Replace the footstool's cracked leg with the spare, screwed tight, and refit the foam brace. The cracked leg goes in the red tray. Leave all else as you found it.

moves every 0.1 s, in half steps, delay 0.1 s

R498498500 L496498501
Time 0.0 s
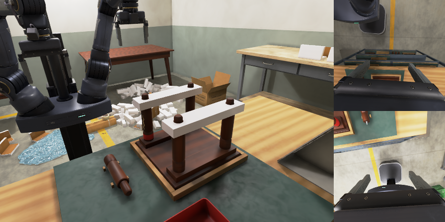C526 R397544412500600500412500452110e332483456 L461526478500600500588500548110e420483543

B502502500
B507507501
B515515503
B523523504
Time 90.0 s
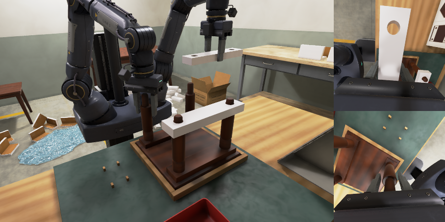C526 R479570393500600500404500528048e426482442 L541536432500600500553500415054e516483507

R498500500500384500500
R498498500500388500500
R498498500500388500500
R498498500502386500500
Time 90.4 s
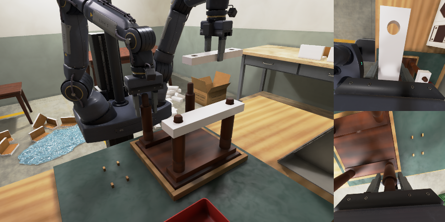C526 R479570393500600500415500448048e421481436 L541536432500600500553500415054e516484507

R498500502500386500500
R498498500500388500500e488502480
R496498503500388500500
R498498502500386500500
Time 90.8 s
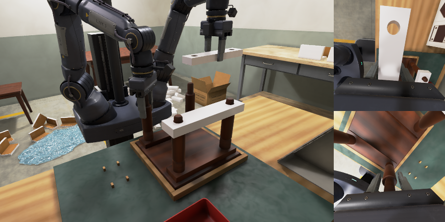C526 R479570393500600500480500402048e417481430 L541536432500600500553500415054e516484507

R498500500500384500500
R498500500500386500500
R496500501500386500500
R496498503500388500500
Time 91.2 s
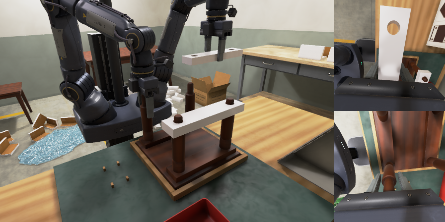C526 R479570393500600500560500420048e414482425 L541536432500600500553500415054e516484507

R498498500500388500500e493502485
R498498500500386500500
R498500502500386500500
R498500502500390500476
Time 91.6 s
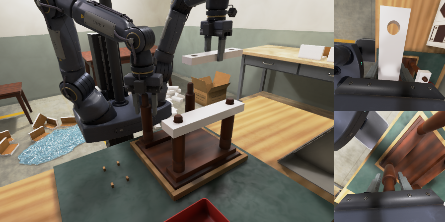C526 R479570393500600500600500490048e412483421 L540536432500600500553500415054e516483507

R498498500500396498500
R498498500500414498500
R498498502500450500500
hold
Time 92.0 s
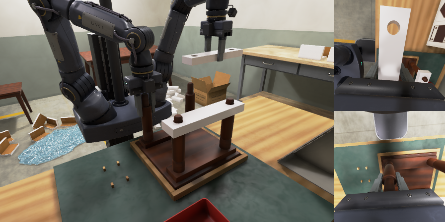C526 R479570393500600500580500559035e410484417 L541536432500600500553500415054e516483507

hold
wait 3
R498500502
R498502502500504500500
R498502502500526500500
